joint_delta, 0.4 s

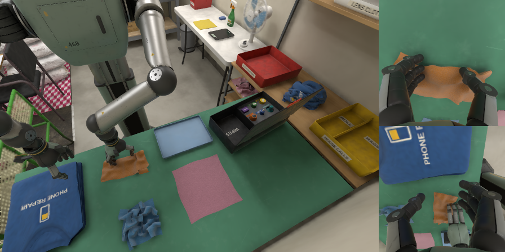R joints 92 52 -113 120 -71 -10 -24, 420 -255 158, 0 0 -100, -100 0 0, 69, tips 0 -45 145, 23 42 147, 0 42 147, -23 42 147. L joints 72 -1 -114 88 -65 -18 90, 375 -58 19, 1 -1 -100, -1 100 -1, 72, tips 0 46 145, 23 -44 147, 0 -44 146, -23 -44 146. Torso joints 835. Base. Camera 863 120 820, -55 21 -81, 36 93 0

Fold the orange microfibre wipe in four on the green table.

R500500500500500500500501t500500500i500500500m500500500r500500500 L499499499496500501498480t500488499i500510499m500511500r500511500 B500500500
